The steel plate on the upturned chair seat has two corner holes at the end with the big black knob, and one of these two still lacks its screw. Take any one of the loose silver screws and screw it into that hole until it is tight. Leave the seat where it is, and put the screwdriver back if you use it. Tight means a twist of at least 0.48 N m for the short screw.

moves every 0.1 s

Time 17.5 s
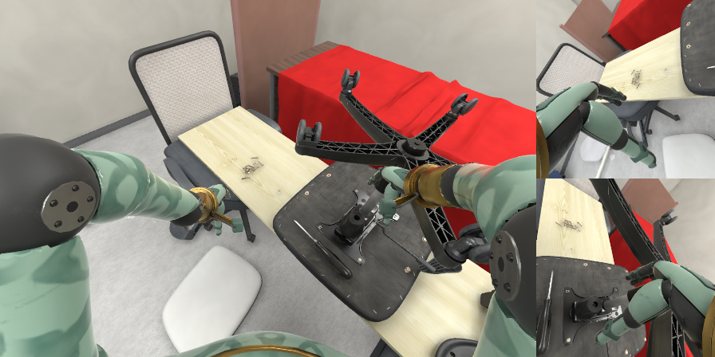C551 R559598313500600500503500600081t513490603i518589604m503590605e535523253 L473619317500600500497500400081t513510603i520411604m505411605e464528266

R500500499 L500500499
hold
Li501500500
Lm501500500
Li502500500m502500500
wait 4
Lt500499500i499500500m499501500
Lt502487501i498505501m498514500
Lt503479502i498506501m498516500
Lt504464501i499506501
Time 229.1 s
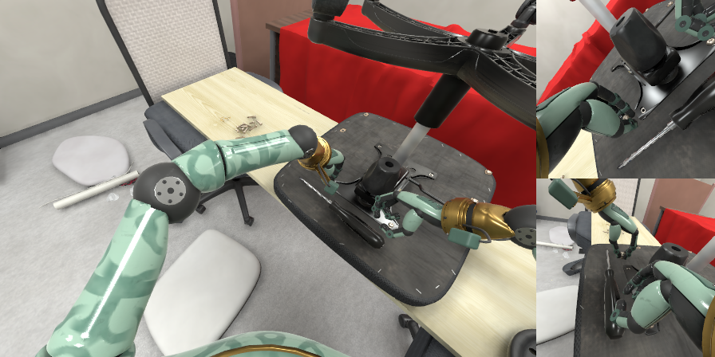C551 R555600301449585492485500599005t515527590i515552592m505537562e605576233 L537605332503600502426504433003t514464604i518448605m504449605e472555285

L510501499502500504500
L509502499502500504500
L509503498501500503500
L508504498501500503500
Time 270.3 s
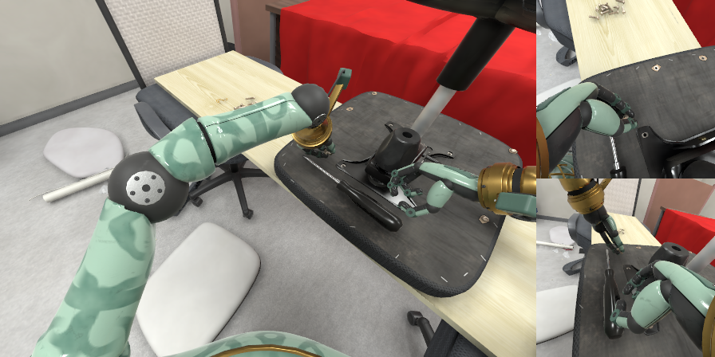C551 R555582301449586492484500599005t515527590i515552591m506537562e604569237 L534585335575565513559442444002t514463604i518449606m503448605e470547281

Re501491497 Le500489504
Re501490497 Le500488504
Re501489497 Le500488504
Re501488497 Le501488504
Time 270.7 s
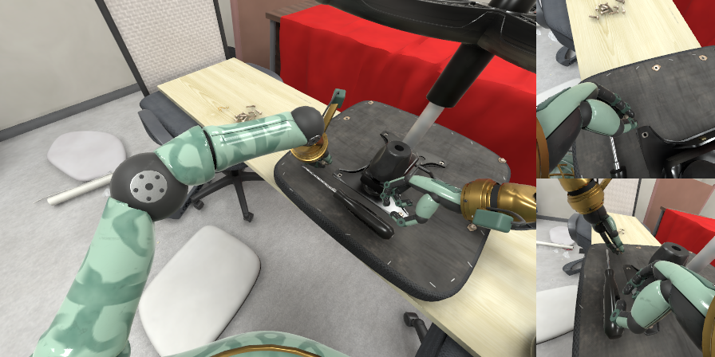C551 R555590301449585492484500599005t515527590i515552591m506537562e605573236 L534593335575565513559442444002t514463604i518449606m503448605e469549283

Re500488497 Le502489504
R499499499e500488497 Le502490504
Re500488498 Le502492503
Re500490499 Le503494503
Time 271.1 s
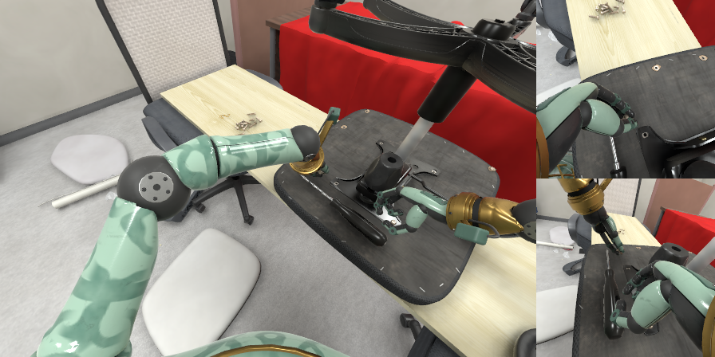C551 R555598301449586492484500599005t515527590i515552591m506537562e605576234 L534601335575565513559442444002t514463604i518449606m503448605e469551284

Re500492499 L499499498e503496502
Le503497501
R499499498
hold
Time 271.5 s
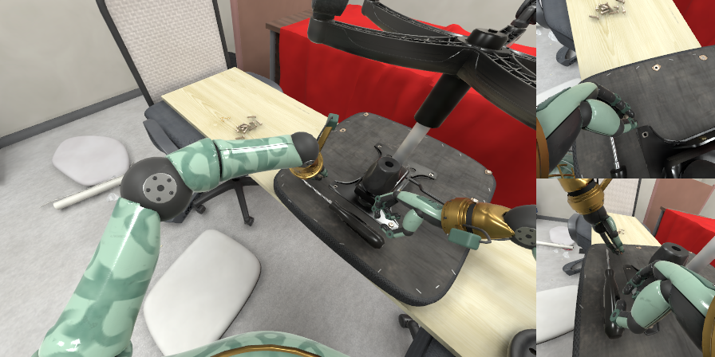C551 R555600301449586492484500599005t515527590i515552591m506537562e605576233 L534603335575565513559442444002t514463604i518449606m503448605e469551284

hold
hold
L499499499501503501500
L499499500503506503500
L499498500504509504500
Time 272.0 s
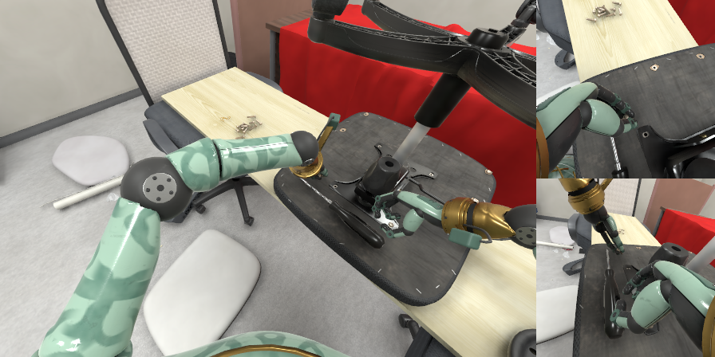C551 R555600301449586492484500599005t515527590i515552591m506537562e605576233 L534603335574566511558445441002t514463604i518449606m503448605e469551284

L499498499505512505500
L500498500506515506500
L500498500507516507500
L500498500507516507500
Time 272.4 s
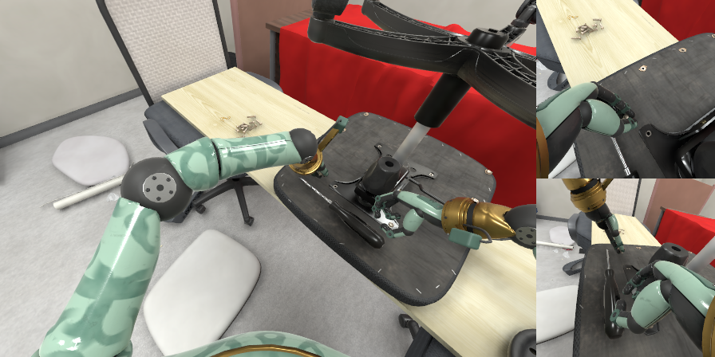C551 R555600301449586492484500599005t515527590i515552591m506537562e605576233 L534602335570572502550454427002t514463604i518449606m503448605e469552285

L500498500507516507500
L501499500507516507500
L501500500507517507500
L501500500507517507500
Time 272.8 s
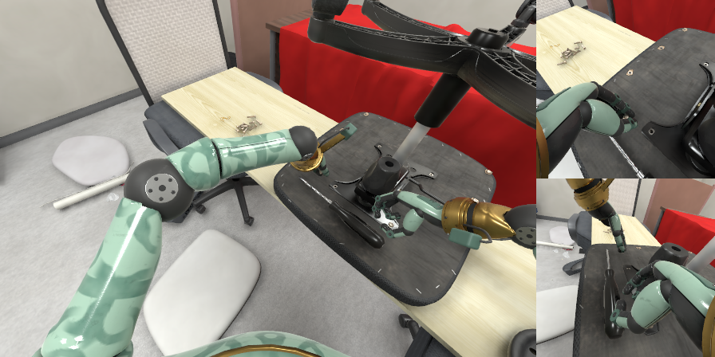C551 R555600301449586492484500599005t515527590i515552591m506537562e605576233 L534602335561579494534467412002t514463604i518449606m503448605e469553285

L500499500507516507500
L501499500507516507500
L501500500507516507500
L501501500507516507500e504511504
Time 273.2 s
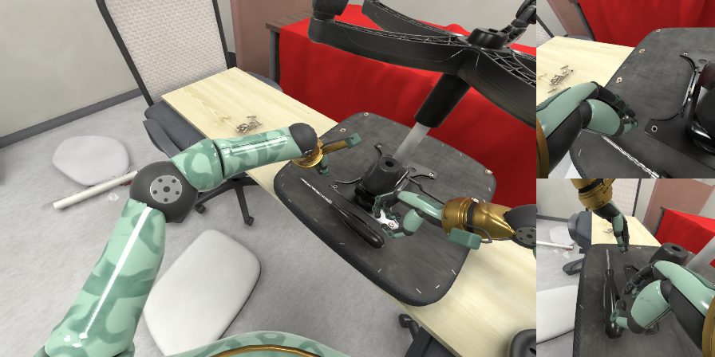C551 R555600301449586492484500599005t515527590i515552591m506537562e605576233 L535602336549586488513479403002t514463604i518449606m503448605e470554285

L501501500507516507500
L501501500507516507500
L501501499507517508500
L501502499507516507500
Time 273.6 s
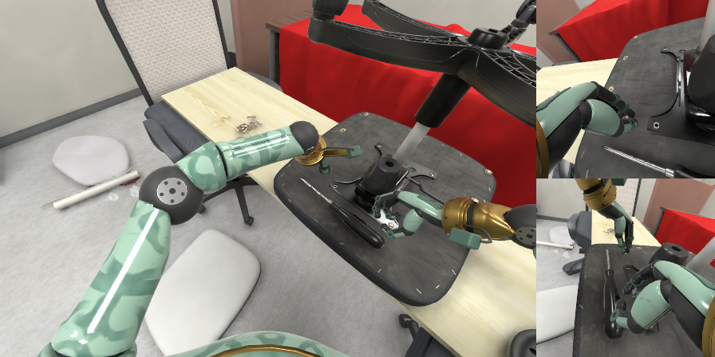C551 R555600301449586492484500599005t515527590i515552591m506537562e605576233 L536603336533593487487491401002t514463604i518449606m503448605e471557286

L501502499507516507500
L501502499507517507500
L501503499506516507500
L501503499507516507500
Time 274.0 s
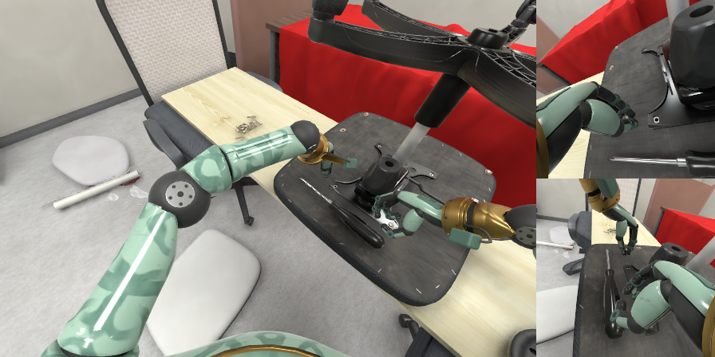C551 R555600301449586492484500599005t515527590i515552591m506537562e605576233 L536604337522597489466497406002t514463604i518449606m503448605e473560286

L501503499507517507500
L501503498507516507500
L500503498507516507500
L500503499506515507500
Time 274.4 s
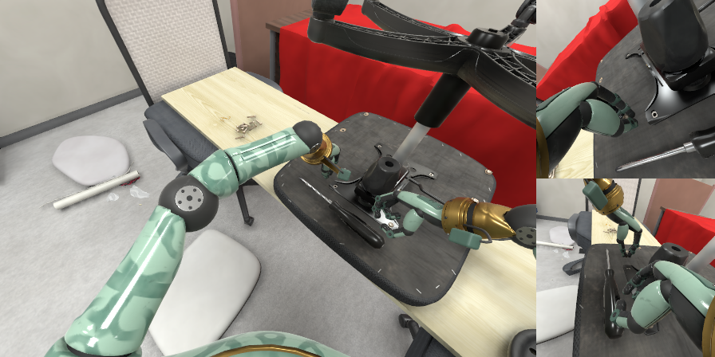C551 R555600301449586492484500599005t515527590i515552591m506537562e605576233 L537606337509600496444501417002t514463604i518449606m503448605e475562286

L500504498505513506500
L500503498505511504500
L499502498504509503500
L499501498503506503500
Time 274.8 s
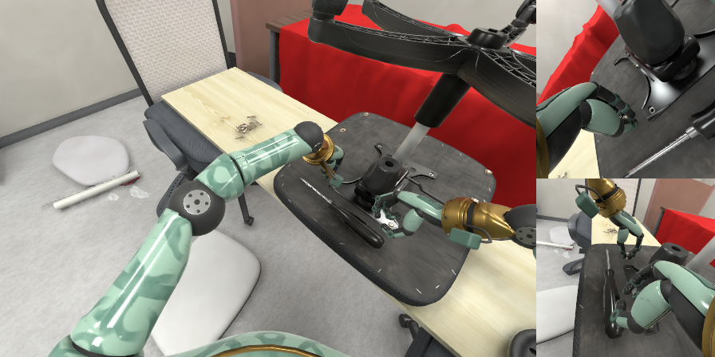C551 R555600301449586492484500599005t515527590i515552591m506537562e605576233 L537607338500600503428502431002t514463604i518449606m503448605e477564286

L499501498502504502500
hold
hold
hold
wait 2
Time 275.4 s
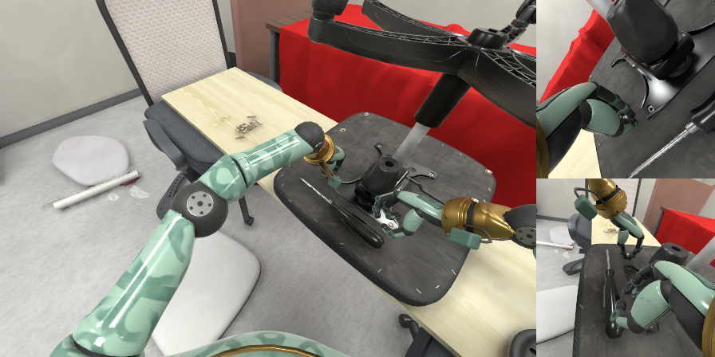C551 R555600301449586492484500599005t515527590i515552591m506537562e605576233 L537607338498600505425502433002t514463604i518449606m503448605e478564286

L497500497
hold
L498500497
hold
hold
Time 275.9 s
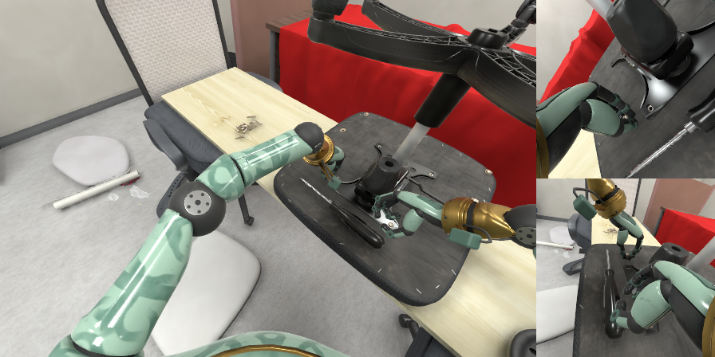C551 R555600301449586492484500599005t515527590i515552591m506537562e605576233 L537608338498600505425502433002t514463604i518449606m503448605e477564286

Lt500502500i500498500m500499500
hold
hold
Li500498500
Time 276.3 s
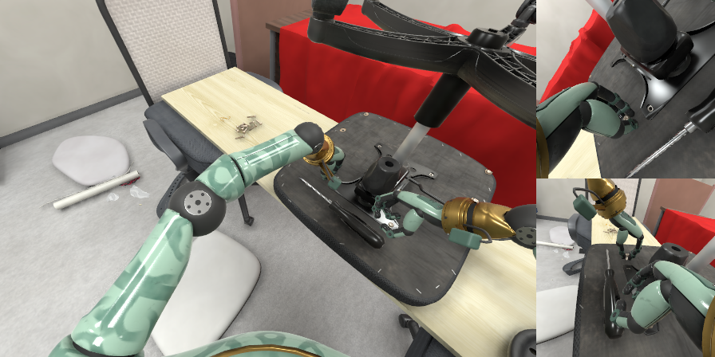C551 R555600301449586492484500599005t515527590i515552591m506537562e605576233 L537608338498600505425502433005t514465604i518447606m503447605e477564286

hold
Li500498500
Li500499500
hold
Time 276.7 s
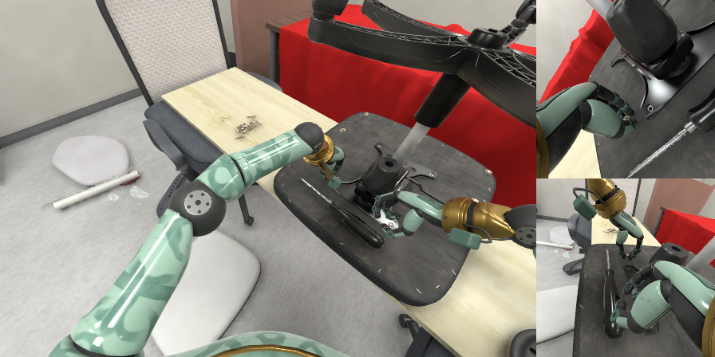C551 R555600301449586492484500599005t515527590i515552591m506537562e605576233 L537608338498600505425502433006t514465604i518445606m503447605e477564286

hold
L498501498
L498502498
L498503497
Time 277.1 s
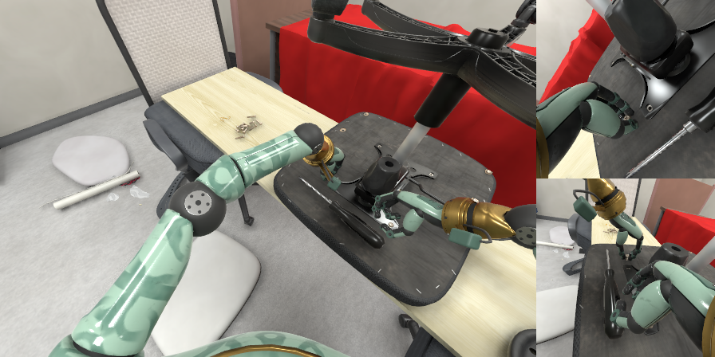C551 R555600301449586492484500599005t515527590i515552591m506537562e605576233 L537608338498600505425502433006t514465604i518445606m503447605e477564286

L498503497
L498502498
hold
hold
hold
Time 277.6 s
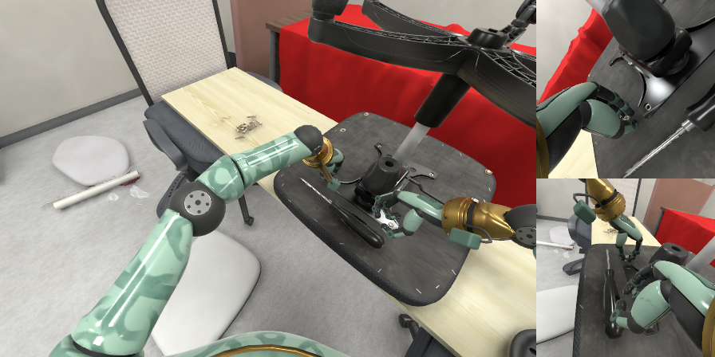C551 R555600301449586492484500599005t515527590i515552591m506537562e605576233 L537609338498600505425502433006t514465604i518445606m503447605e477564286

L499501498
hold
hold
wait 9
L497500498
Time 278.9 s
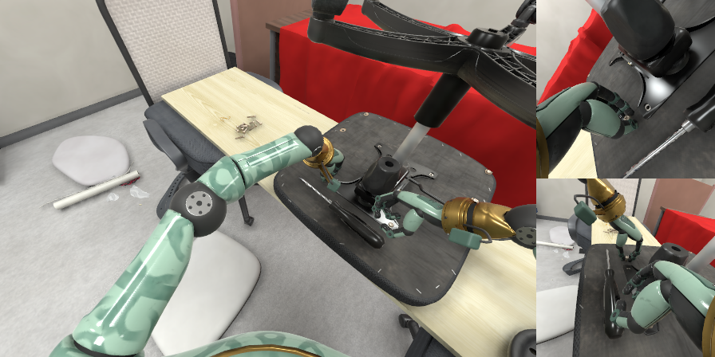C551 R555600301449586492484500599005t515527590i515552591m506537562e605576233 L537609338498600505425502433006t514465604i518445606m503447605e477565286

L497500499
hold
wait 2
L498501498
hold
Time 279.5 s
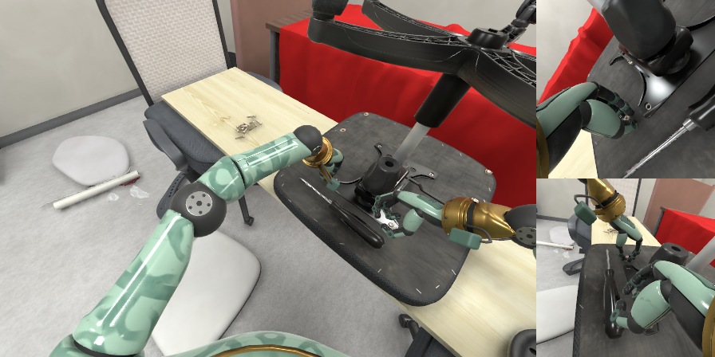C551 R555600301449586492484500599005t515527590i515552591m506537562e605576233 L537610338498600505425502433006t514465604i518445606m503447605e477565286

hold
hold
hold
hold
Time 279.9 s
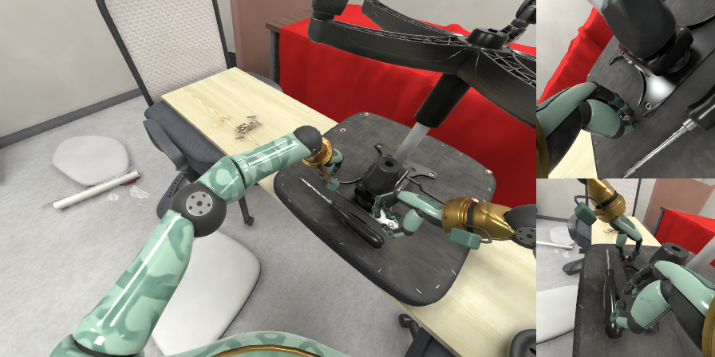C551 R555600301449586492484500599005t515527590i515552591m506537562e605576233 L537610338498600505425502433006t514465604i518445606m503447605e477565286

L498500499
hold
L498500499
hold
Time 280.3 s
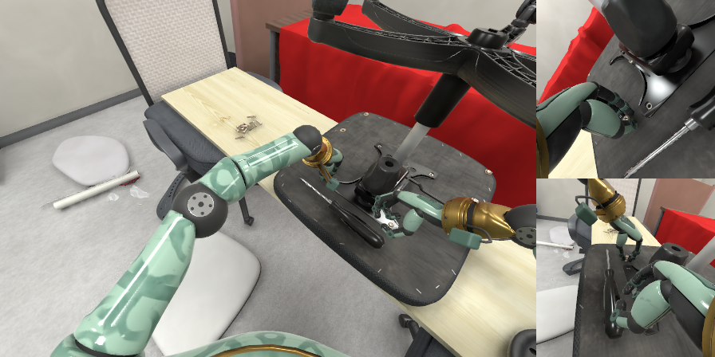C551 R555600301449586492484500599005t515527590i515552591m506537562e605576233 L537610339498600505425502433006t514465604i518445606m503447605e478565286

L497499499
hold
L498500498
hold
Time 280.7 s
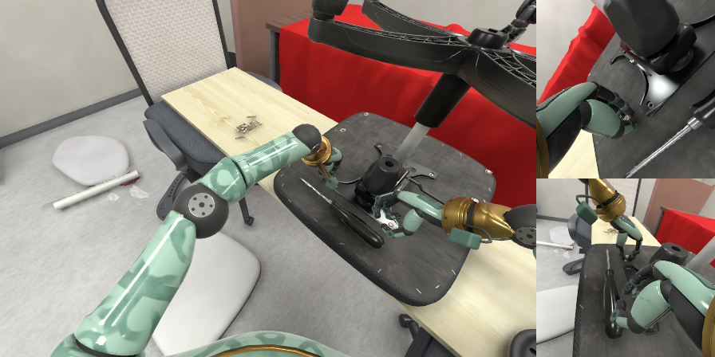C551 R555600301449586492484500599005t515527590i515552591m506537562e605576233 L537610339498600505425502433006t514465604i518445606m503447605e478566286

hold
L498500498
hold
L497500499
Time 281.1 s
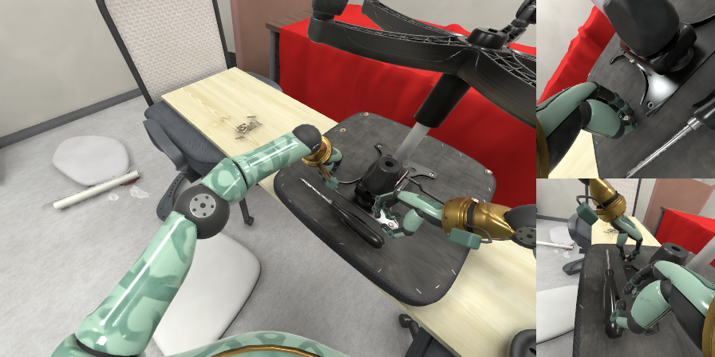C551 R555600301449586492484500599005t515527590i515552591m506537562e605576233 L537610339498600505425502433006t514465604i518445606m503447605e478566286

hold
hold
hold
L498499498
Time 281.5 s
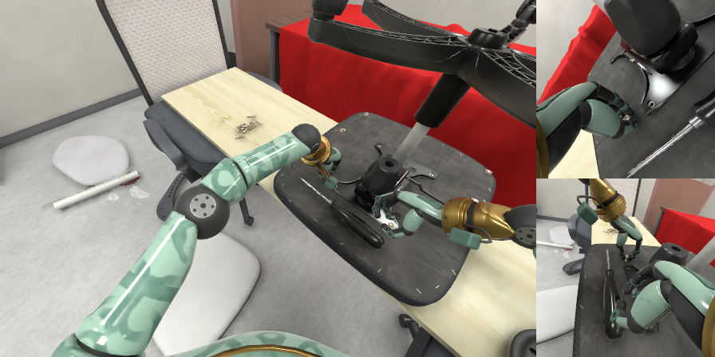C551 R555600301449586492484500599005t515527590i515552591m506537562e605576233 L536610340498600505425502433006t514465604i518445606m503447605e478566286

L498498498
L498497497
L498496497
L499496497
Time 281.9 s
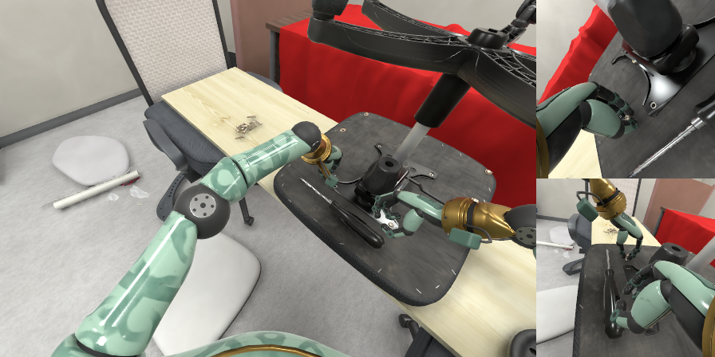C551 R555600301449586492484500599005t515527590i515552591m506537562e605576233 L536609340498600505425502433006t514465604i518445606m503447605e478565286

L500496495
L501498493500499500500
L502499492
L504499491501499500500
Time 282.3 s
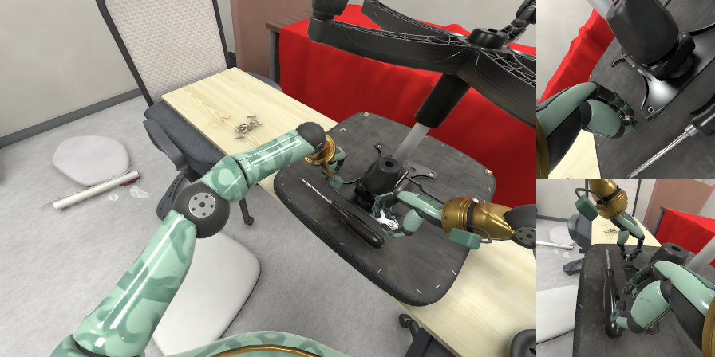C551 R555600301449586492484500599005t515527590i515552591m506537562e605576233 L538607337498600505426502433006t514465604i518445606m503447605e478564285

L505500490501499500500
L505500489500498499500
L504500490
L504500491500499500500
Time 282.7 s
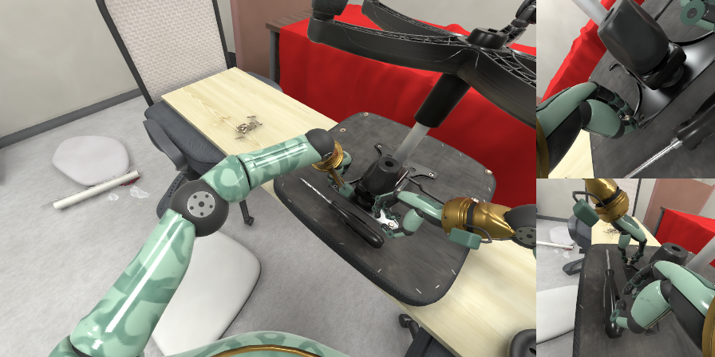C551 R555600301449586492484500599005t515527590i515552591m506537562e605576233 L540607334498600505428502431006t514465604i518445606m503447605e478562285

L503501492e504504499
L502501494501499500500
L500501496
hold
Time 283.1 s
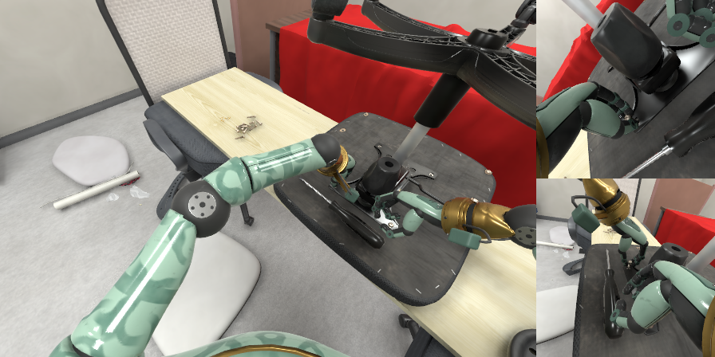C551 R555600301449586492484500599005t515527590i515552591m506537562e605576233 L542608332498600506429503430006t514465604i518445606m503447605e479562285

hold
L499500498
hold
hold
L498501498
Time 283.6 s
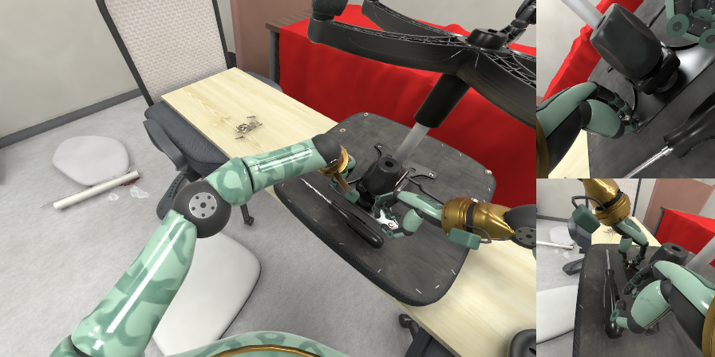C551 R555600301449586492484500599005t515527590i515552591m506537562e605576233 L542608332498600506428503430006t514465604i518445606m503447605e479562285

L498502498
L498502498
L499502498
L499502498
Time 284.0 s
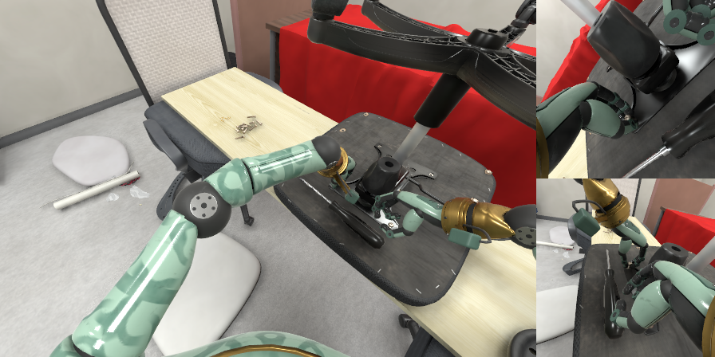C551 R555600301449586492484500599005t515527590i515552591m506537562e605576233 L543609332498600506428503430006t514465604i518445606m503447605e479562285

L498501498
hold
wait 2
L498500499
hold
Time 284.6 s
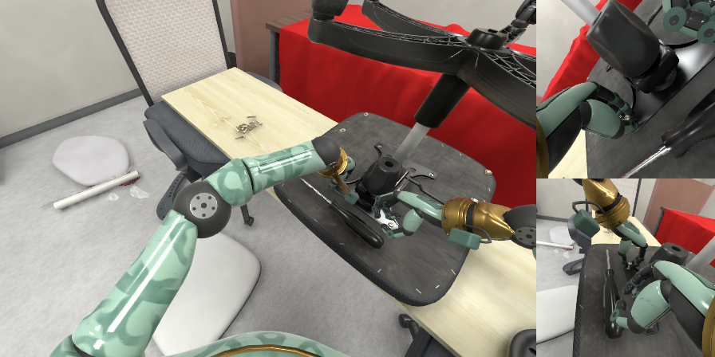C551 R555600301449586492484500599005t515527590i515552591m506537562e605576233 L542609333498600506428503430006t514465604i518445606m503447605e479563285

hold
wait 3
L499501498
hold
L498501498
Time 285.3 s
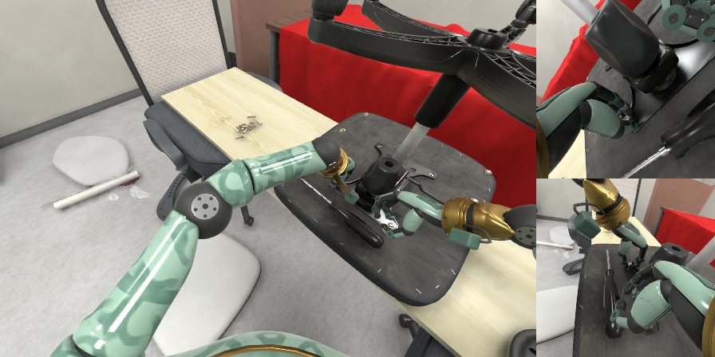C551 R555600301449586492484500599005t515527590i515552591m506537562e605576233 L543610333498600506428503430006t514465604i518445606m503447605e479563285

hold
hold
L498500498
hold
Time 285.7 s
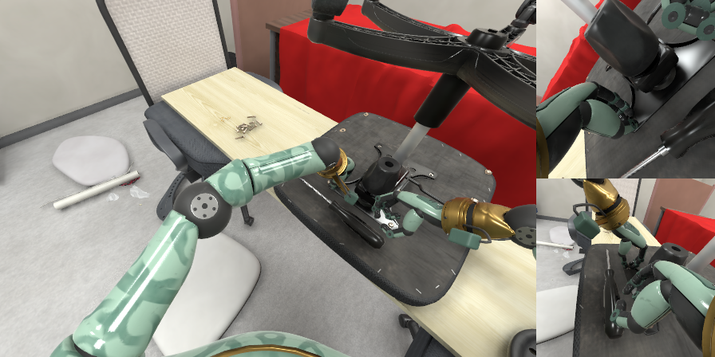C551 R555600301449586492484500599005t515527590i515552591m506537562e605576233 L542610333498600506428503430006t514465604i518445606m503447605e479563285

hold
hold
L498495498
L498490498499499499500
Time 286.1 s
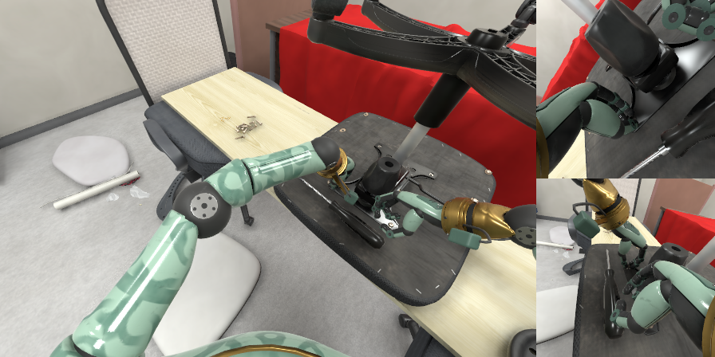C551 R555600301449586492484500599005t515527590i515552591m506537562e605576233 L542609333498600506428503430006t514465604i518445606m503447605e479563285

L497488499498495497500
L496489499496491496500
L495490499495487494500
L494491499495485493500
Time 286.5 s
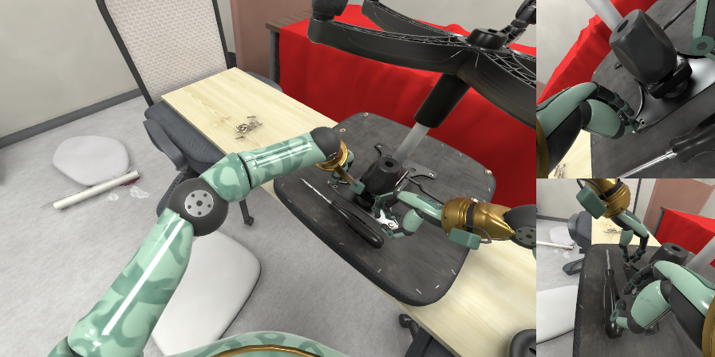C551 R555600301449586492484500599005t515527590i515552591m506537562e605576233 L542605333502600501436502423006t514465604i518445606m503447605e478560284

L493492499495485494500
L493492499494485494500
L493492499494485493500
L492494499494486493500
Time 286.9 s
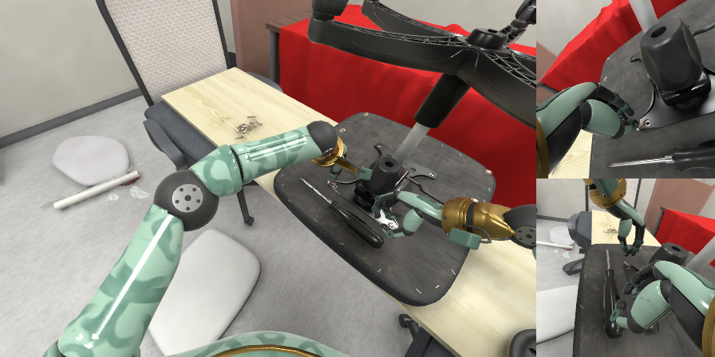C551 R555600301449586492484500599005t515527590i515552591m506537562e605576233 L540601333514599494458500409006t514465604i518445606m503447605e476556284

L490495499494486493500e493498502
L490496499494485493500e492499502
L489496500495485493500
L489497500495485494500
